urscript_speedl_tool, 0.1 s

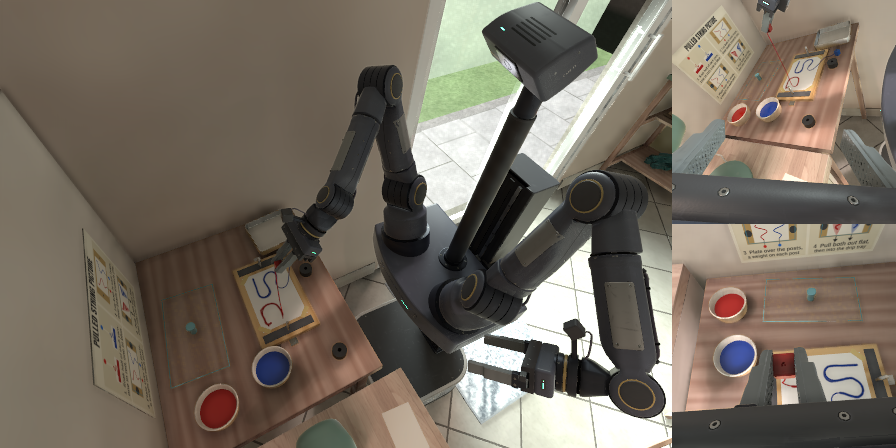R -133 750 488, -63 71 -32, -46 0 89, 19. L 298 678 242, -80 44 41, 60 51 62, 110. Base. Camera 1891, 1 77 64, 100 -2 0

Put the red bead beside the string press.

speedl(in_tool([-0.116, 0.050, 0.049, -0.07, -0.06, 0.06]), a=5) # right
rq_move(255) # right
speedl(in_tool([0.000, 0.000, 0.000, 0.00, 0.00, 0.00]), a=5) # left
rq_move(0) # left
set_base([0.000, 0.000, 0.00])
